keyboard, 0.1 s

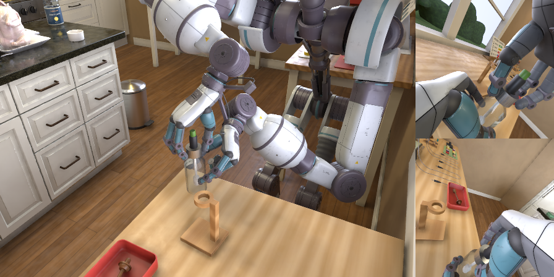R -45 494 712, 0 100 1, -90 0 -43, 42, tips 21 24 153, 30 87 155, 5 88 154. L -34 575 718, -79 46 -40, -47 -4 88, 32, tips 21 -22 153, 22 -93 154, 9 -56 79. Base. Camera 636, -1 54 84, 100 1 0

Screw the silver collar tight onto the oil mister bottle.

R> d1 q9 x1 L> x15
